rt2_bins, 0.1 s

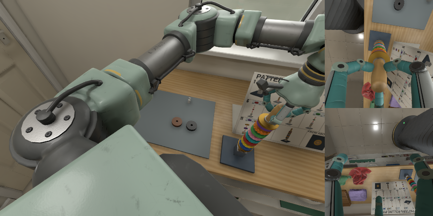R 386 -401 464, 0 0 -100, 0 100 0, 142, tips 0 -82 147, 71 41 147, -71 41 147. L 502 30 304, -1 0 -100, 35 94 0, 23, tips 0 19 132, 16 -10 132, -18 -9 132. Base. Head 48 52. Camera 76 53 692, 40 45 -79, 74 -67 0

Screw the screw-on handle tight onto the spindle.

0 128 128 128 128 128 128 0 128 128 128 128 128 128 128 128 128 128 128 128 128 128 90 240 128 128 128 128 128 128 128 128 128 128 128 128 128 128
